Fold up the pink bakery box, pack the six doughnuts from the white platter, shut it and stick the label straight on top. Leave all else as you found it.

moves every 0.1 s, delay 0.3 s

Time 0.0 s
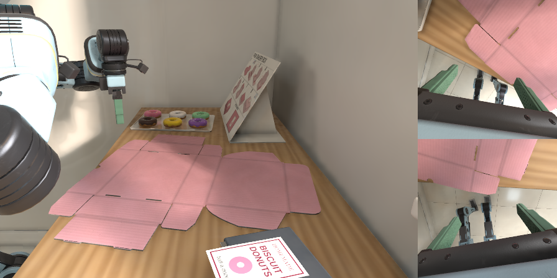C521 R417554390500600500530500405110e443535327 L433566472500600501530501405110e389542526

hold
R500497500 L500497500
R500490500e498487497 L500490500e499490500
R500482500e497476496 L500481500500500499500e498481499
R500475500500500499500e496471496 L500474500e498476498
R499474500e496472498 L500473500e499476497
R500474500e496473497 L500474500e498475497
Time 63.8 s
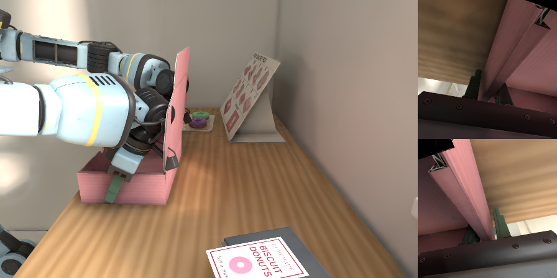C521 R448587393454589501499500400024e416523344 L449587462453588501499500400024e413525506

R497462497500501485503 L497463506499501483507e492473535
R498462488500501483500 L500470521498504484500
R500465477500500484505 L505481536497506486509
R504470465500500487500 L509491546497508488500
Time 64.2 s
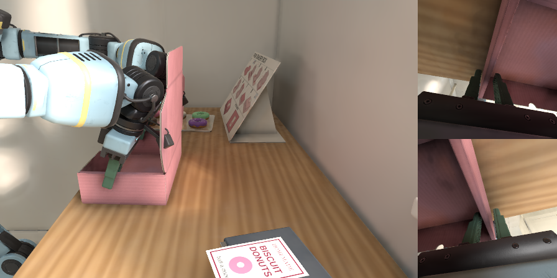C521 R448576393467594501497500400024e415517339 L450575462469595502496501400027e412519513

R507475458500500489503 L511496551496509489510
R508477454499500489500 L511498553496509490500e475498539
R507477454499500489504e474488467 L511498553497509490509e473497536
R507477455500500489500e473489469 L511498552497510490500e473499532
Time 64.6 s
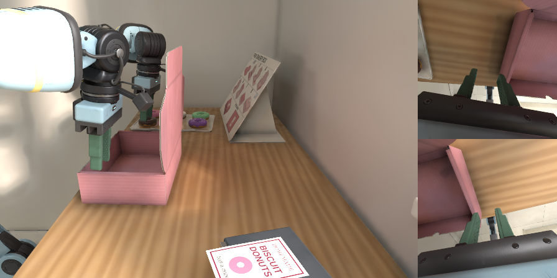C521 R449561381489599501496501400034e408507323 L452568478490599499486498401047e405513532

R508478456500500489500 L511498553496510490509
R506483463499500492500 L511499553496510490500
R505485472499500494500 L512497553497509489509
R503492485499500496500 L512498553497509489500
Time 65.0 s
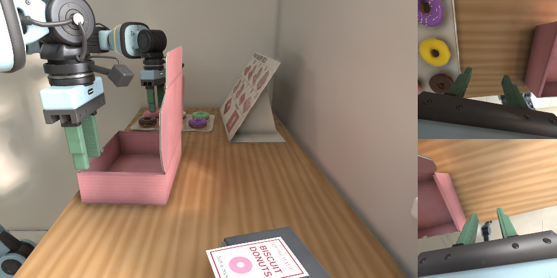C521 R451551362506600501497501400038e396502308 L457567501504600494471495404066e394512548

R501498495500500499503 L512498552496509489510e477500517
R500501500500500500500 L512498553496510489500
L512498553497510489509
L511499553497509490500
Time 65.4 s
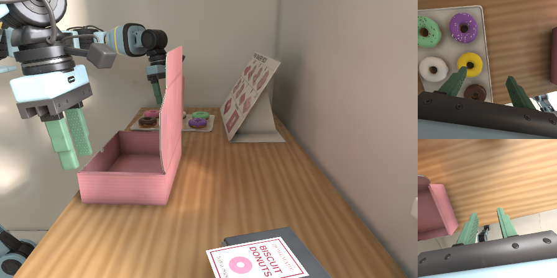C521 R453546352514599500497500400039e389502301 L462566524518597487457495410084e382514558

L511502550497508490504
L509515540498507492500
L506528529499505494500
L503533515
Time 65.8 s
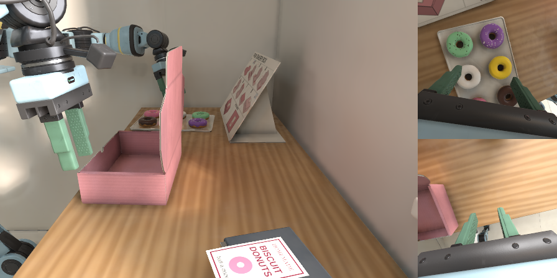C521 R453546352514599500497500400041e389502301 L467565547530593478444498417100e374515563

L501530506
L500518501e502503499
L500506500
hold
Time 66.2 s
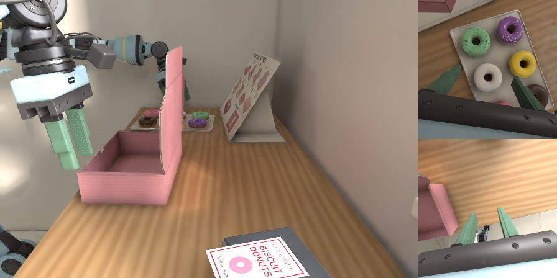C521 R453546352514599500497500400041e389502301 L469576557534590474439500421100e374520563

hold
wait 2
L497511496499500500493
L494522493499499500488
L495526495
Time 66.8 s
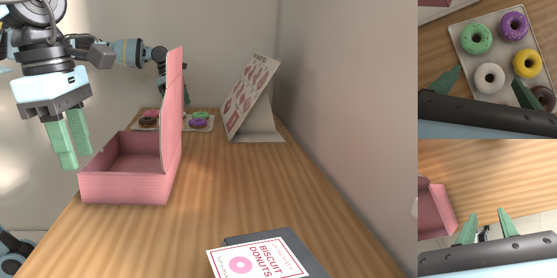C521 R453546352514599500497500400041e389502301 L469579558535590474439500420100e374521563

L498523498
L500515499
hold
hold
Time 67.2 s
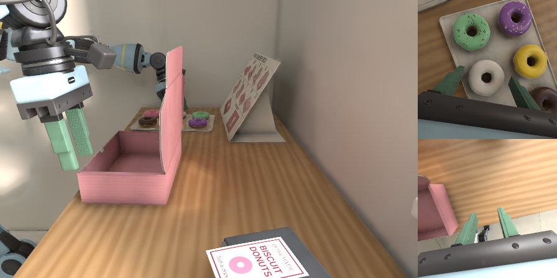C521 R453546352514599500497500400041e389502301 L468587556535590474440500420088e373523563

L500500500500500500480
hold
hold
L500500500500500500494
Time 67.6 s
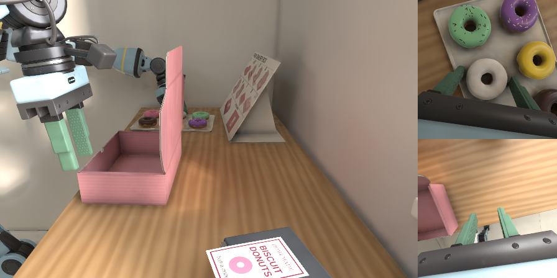C521 R453546352514599500497500400041e389502301 L468590555535590474440500420088e373525563

hold
L500500500500500500490
hold
L500500500500500500504
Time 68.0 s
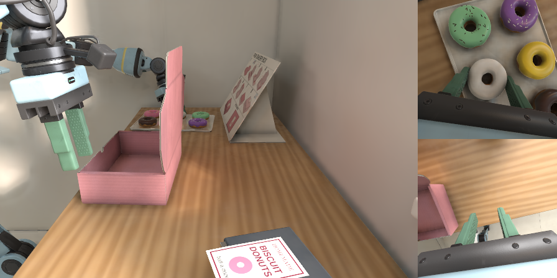C521 R453546352514599500497500400041e389502301 L468590555535590474440500420068e373525563

hold
hold
hold
hold
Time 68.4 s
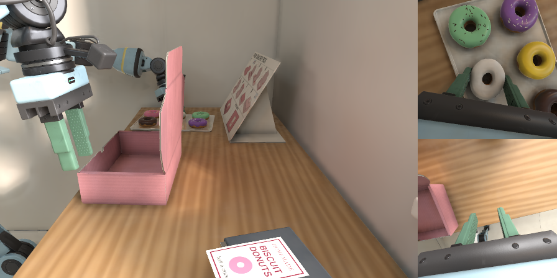C521 R453546352514599500497500400041e389502301 L468590555535590474440500420061e373525563

hold
L500488500500500500497
L499474500
L499459499
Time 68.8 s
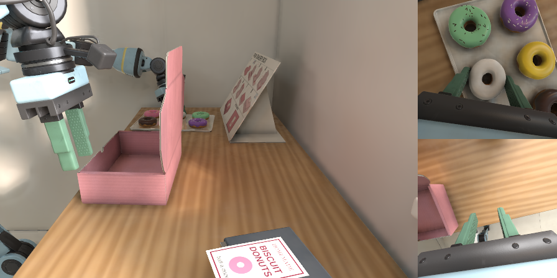C521 R453546352514599500497500400041e389502301 L468590555535590474440500420068e373525563

L499452494
L498454482
L496464468
L495481456500501500497e498491502
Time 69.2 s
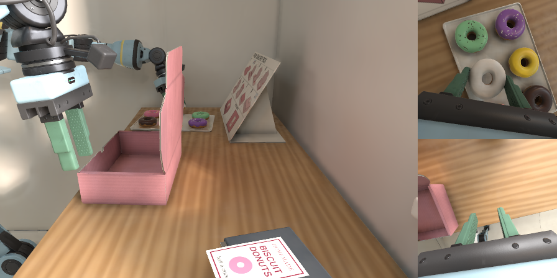C521 R453546352514599500497500400041e389502301 L467578555535590474440500420066e372522564

L494494449500501500496
L493500445500500501509
L493501444499500500497
L494501444499500500500
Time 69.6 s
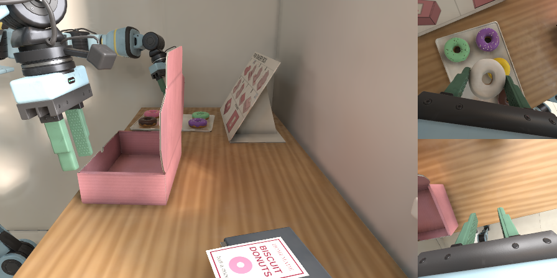C521 R453547352514599500496500400041e389502301 L466565540535590474440500420065e370516565

L494501444e516499491
L494500444
L493500445
L493502445
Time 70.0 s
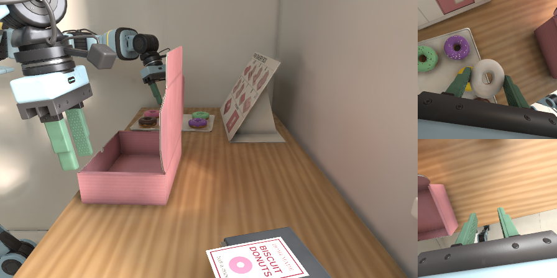C521 R453546352514599500497500400041e389502301 L463565516535590474440500420063e373517564

L495501445
L497501445e529498477
L499501444e531499472
L501500444e531501469
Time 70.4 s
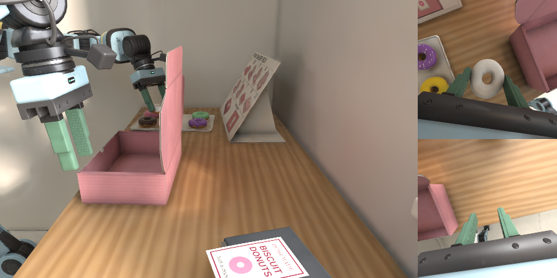C521 R453546352514599500497500400041e389502301 L460566492536590474440500420062e381518558

L503501444500500501500e531502465
L505501445e530501462
L506500445e528501459
L506501445e526501456
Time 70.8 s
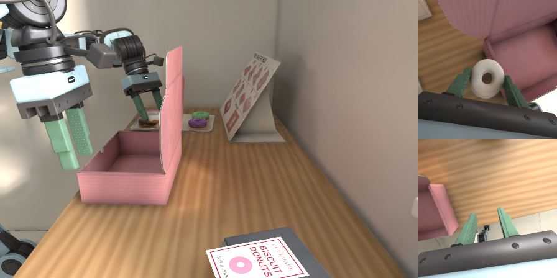C521 R453546352514599500497500400041e389502301 L460566467535590473440500420062e394518547

L507501445e523499455
L507500445
L507499445
L507500445
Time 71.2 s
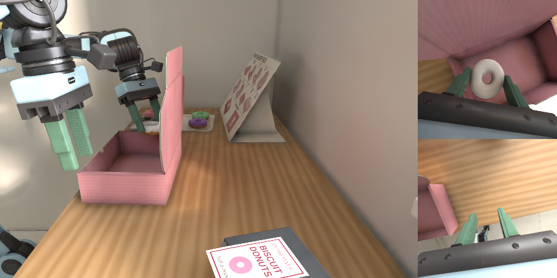C521 R453547352514599500496500400041e389502301 L463566443535590474440500420062e407518529

L506500447
L505500455
L505500466e503497466
L503500482
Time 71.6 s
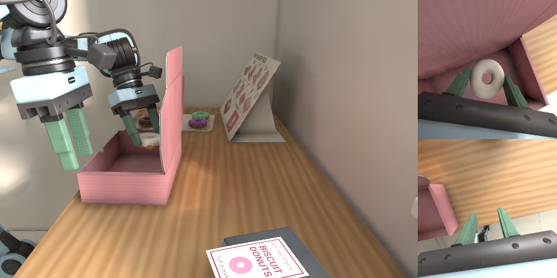C521 R453546352514599500496500400041e389502301 L466566419535590474440500420062e414518507

hold
L500500500
hold
L500503500
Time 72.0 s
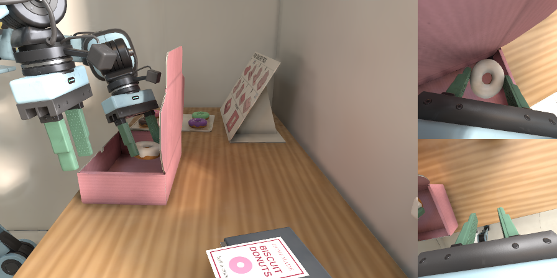C521 R453546352514599500496500400041e389502301 L467566407535590474440500420062e416518492

L500515500
L500529500500499500500
L501540500
L501544500
